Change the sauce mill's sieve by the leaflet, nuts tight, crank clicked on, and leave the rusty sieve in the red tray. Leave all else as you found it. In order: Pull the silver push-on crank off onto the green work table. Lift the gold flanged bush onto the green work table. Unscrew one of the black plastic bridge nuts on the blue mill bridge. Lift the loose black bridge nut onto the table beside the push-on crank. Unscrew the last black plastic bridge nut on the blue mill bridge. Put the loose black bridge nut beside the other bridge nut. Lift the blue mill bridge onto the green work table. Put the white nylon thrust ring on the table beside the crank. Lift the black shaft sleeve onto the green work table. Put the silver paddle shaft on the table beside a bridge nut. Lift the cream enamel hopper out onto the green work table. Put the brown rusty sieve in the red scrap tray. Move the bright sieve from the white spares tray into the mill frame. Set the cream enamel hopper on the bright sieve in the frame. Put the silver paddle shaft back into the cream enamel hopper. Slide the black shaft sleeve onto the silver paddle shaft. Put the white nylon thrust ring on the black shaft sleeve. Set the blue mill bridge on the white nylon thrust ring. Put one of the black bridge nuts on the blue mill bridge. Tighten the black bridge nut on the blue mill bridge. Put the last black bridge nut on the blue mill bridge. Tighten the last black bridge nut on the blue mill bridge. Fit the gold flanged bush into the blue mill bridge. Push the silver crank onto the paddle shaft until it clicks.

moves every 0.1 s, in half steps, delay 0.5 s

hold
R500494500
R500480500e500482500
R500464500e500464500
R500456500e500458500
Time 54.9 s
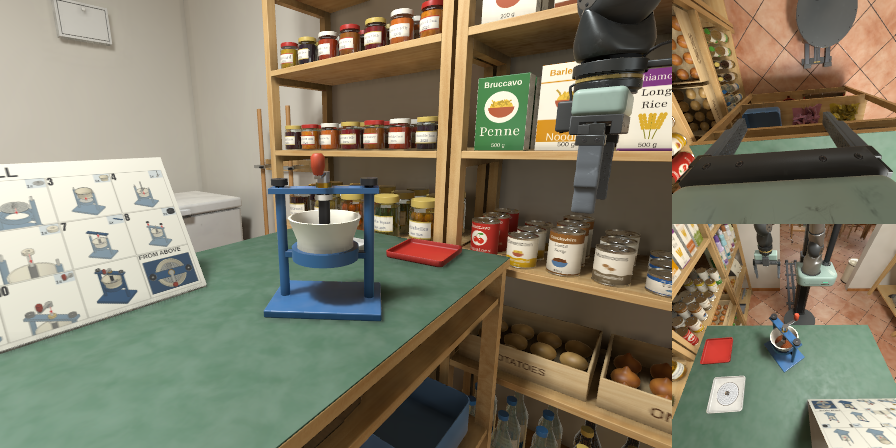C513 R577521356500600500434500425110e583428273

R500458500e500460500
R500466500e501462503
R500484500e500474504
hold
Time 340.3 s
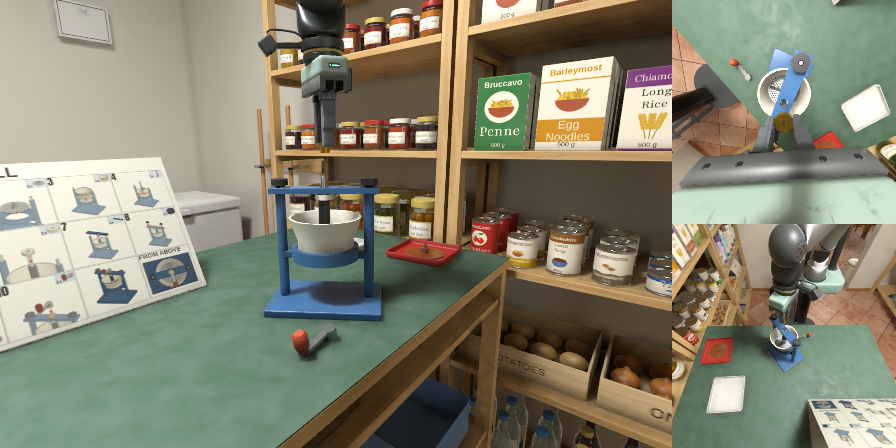C513 R493504402500600500467500594025e509439313

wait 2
R500510500
R502524501
R501532503e487510499
R501534503503500499500e487510499
R500530500
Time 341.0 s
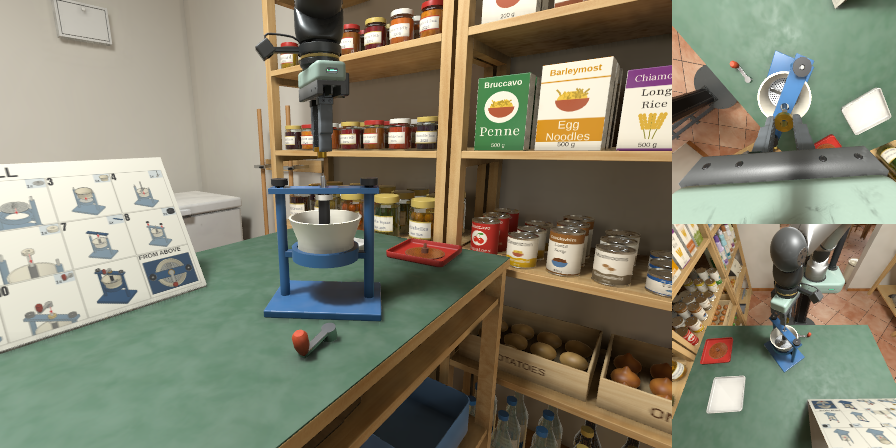C513 R493505402500600500467500594025e509439313

R501524498500500500500
R500526500
R500534500
R500528500
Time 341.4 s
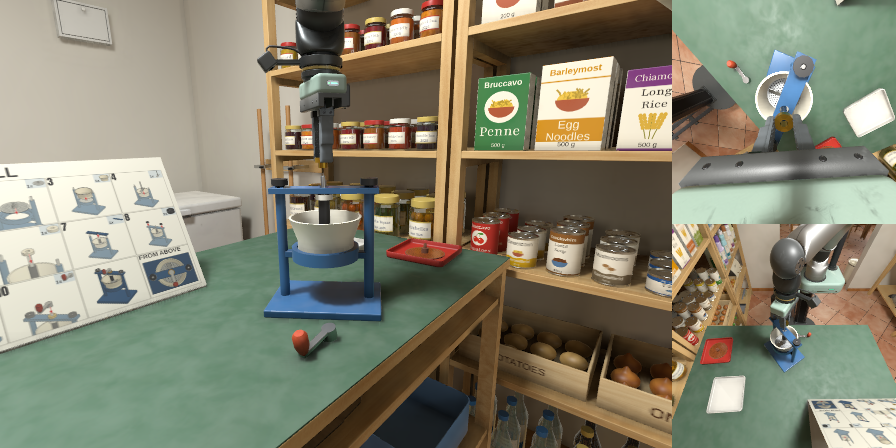C513 R493511402500600500466500594025e507441313

R499518502
hold
hold
R500508500
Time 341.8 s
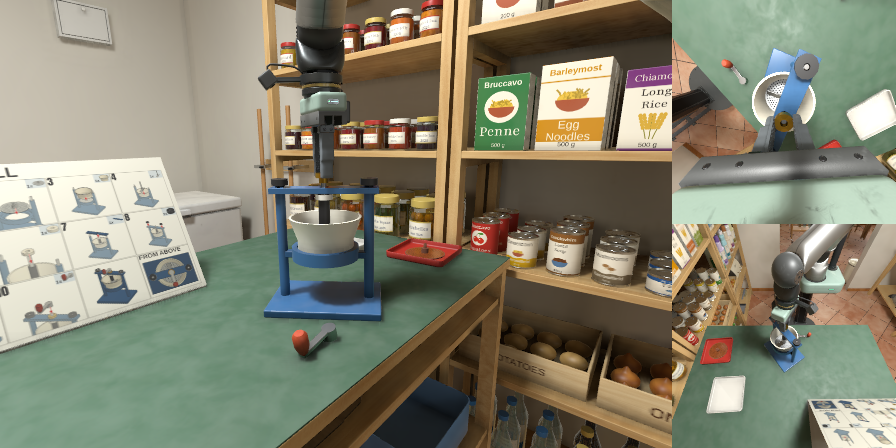C513 R493517402500600500466500594025e506441314

R500496500
R498478499
R498458499
R500452500
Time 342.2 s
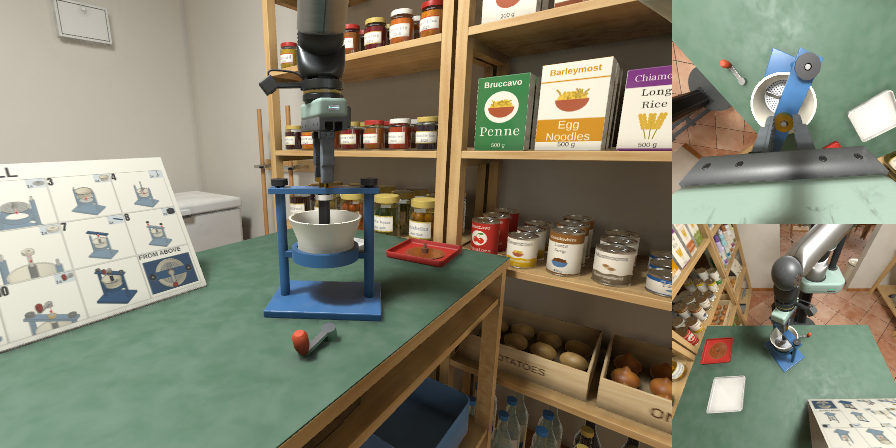C513 R493518402500600500467500594025e506442314

R500456500
R501464498
R501474498
R500486500
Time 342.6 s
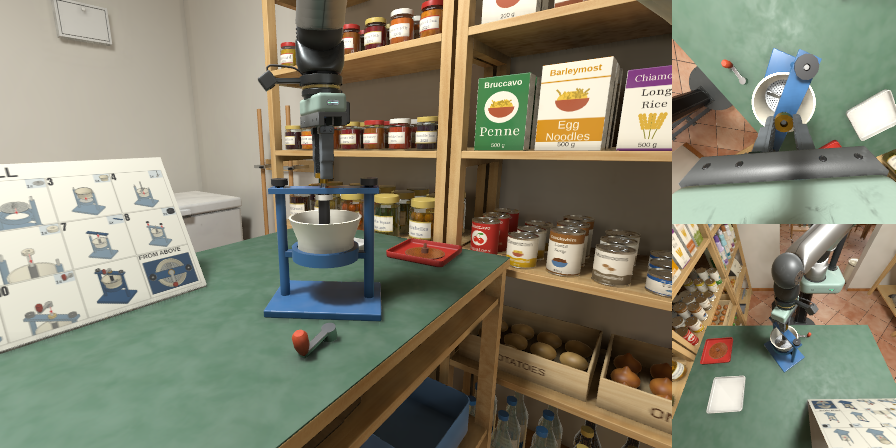C513 R493513402500600500466500594025e507441313

R500496500
hold
hold
hold
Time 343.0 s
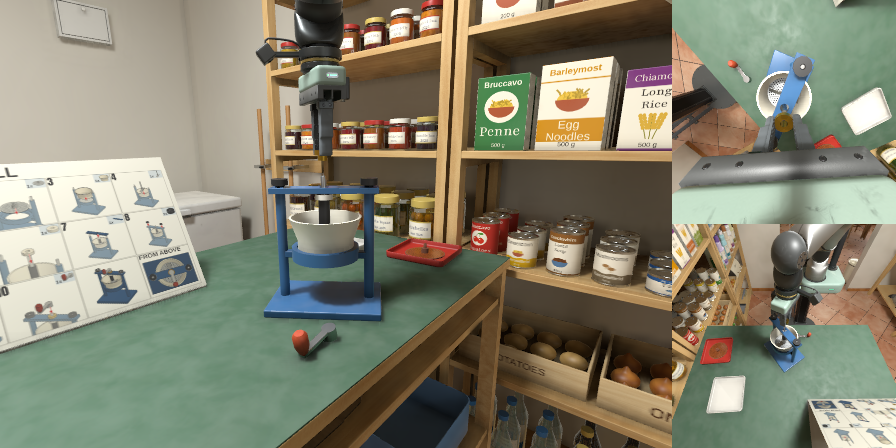C513 R493506402500600500466500594025e508439313

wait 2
R499512502
R499524502
R499532502
R500534500
R500530500
R500524500
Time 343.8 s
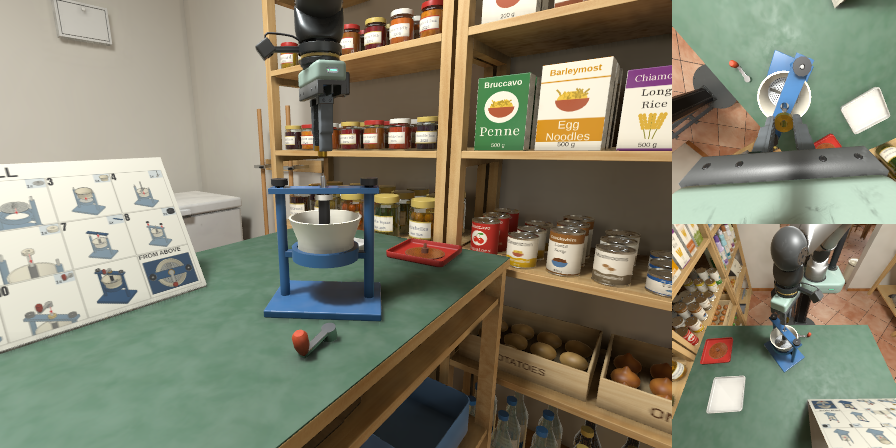C513 R493505402500600500466500594025e508439313

R500528500
R500534500
R500528500
R500516500
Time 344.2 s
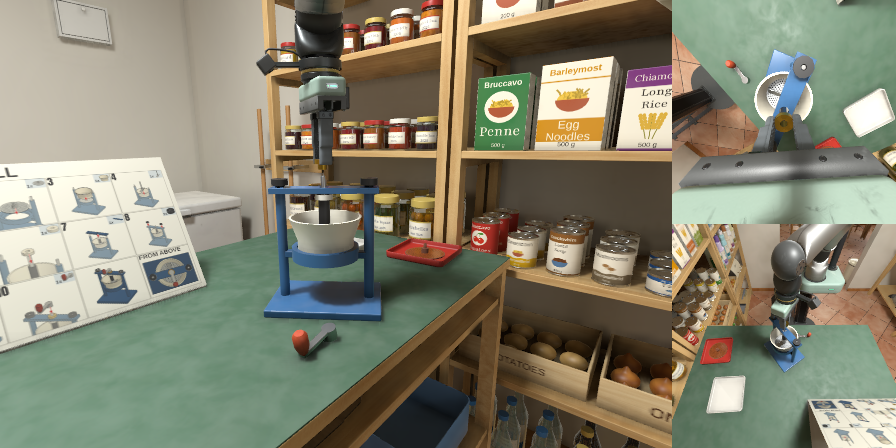C513 R493512402500600500466500594025e507441313

hold
hold
R500512500
R502506501
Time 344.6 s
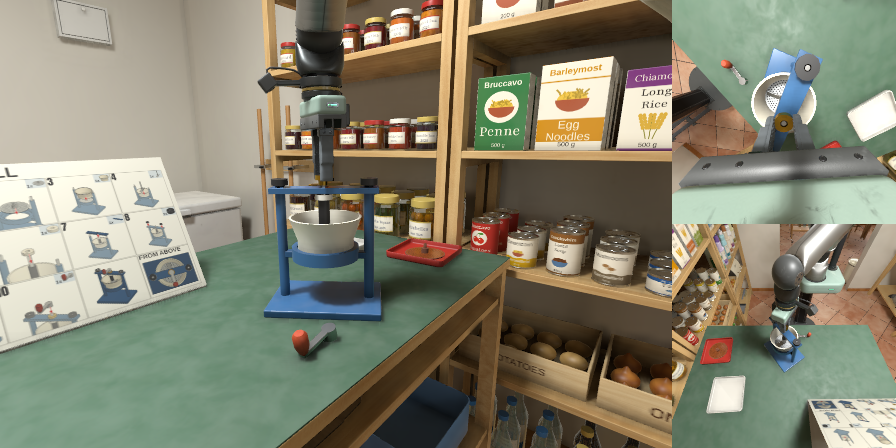C513 R493518402500600500466500594025e506442314

hold
hold
hold
hold
hold
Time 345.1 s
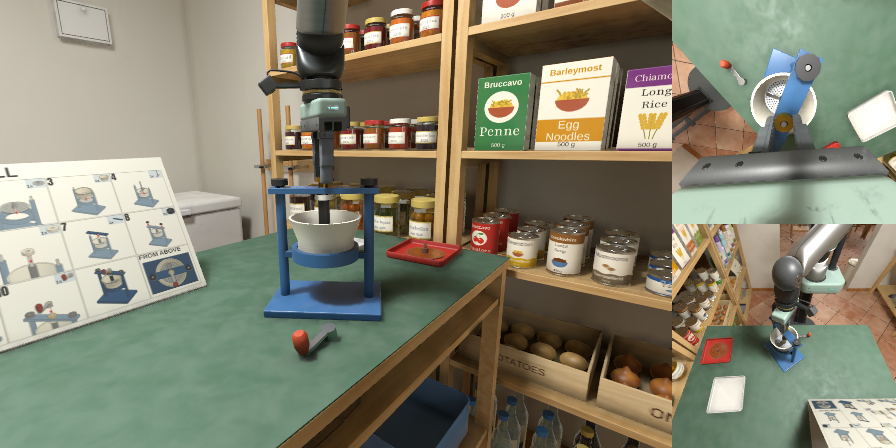C513 R493518402500600500466500594025e507442314

R502492501
R502482501
R500484500
R500494500
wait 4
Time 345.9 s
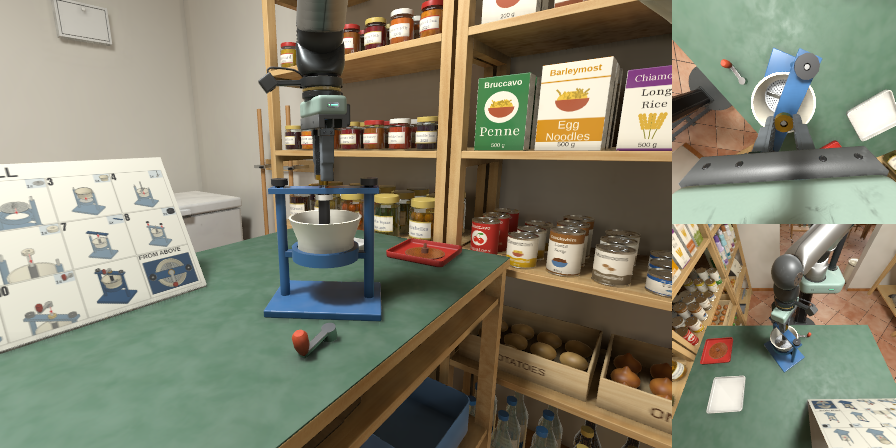C513 R493516402500600500466500594025e507441314

hold
R500506500
R500510500
R500510500
R500508500
R500508500
R500508500
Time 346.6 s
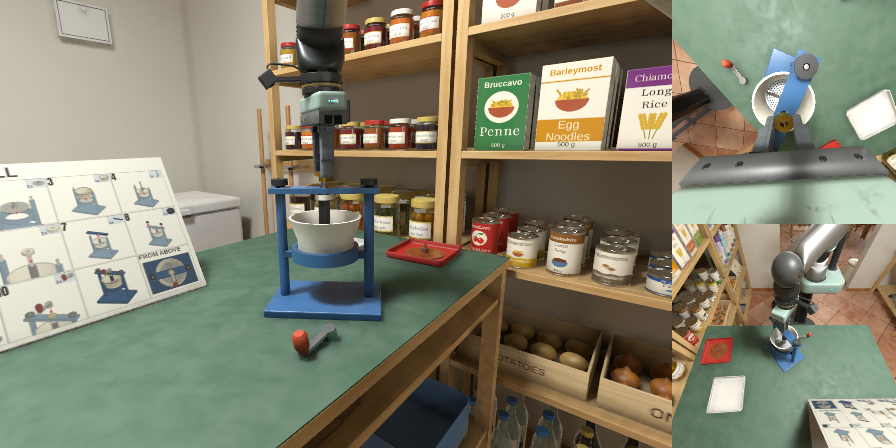C513 R493516402500600500466500594025e507441314

hold
hold
hold
R500504500
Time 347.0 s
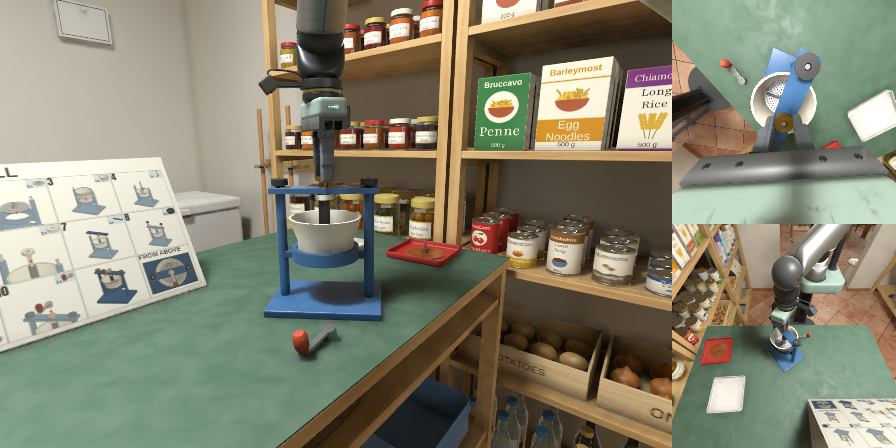C513 R493518402500600500466500594025e507442314

R500506500
R500506500
R500506500
hold
hold
